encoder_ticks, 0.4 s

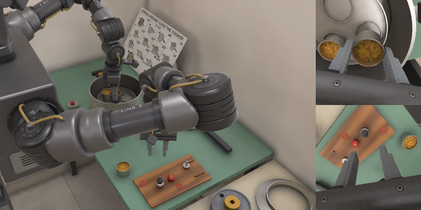R joints 113 33 -114 134 -69 6 130, 400 -220 197, 0 0 -100, -85 53 0, 35. L joints 107 25 -117 122 -66 4 -25, 442 182 156, 0 0 -100, -48 -87 0, 49. Torso joints 747. Base. Camera -13 -851 988, 42 66 -62, 85 -52 3
3334,2422,755,3571,1261,2122,3528,35,3270,2331,720,3431,1300,2090,1760,49,747,0,0,2048

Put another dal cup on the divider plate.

3333,2422,755,3571,1261,2122,3528,35,3228,2325,706,3414,1310,2049,1749,43,747,0,0,2048
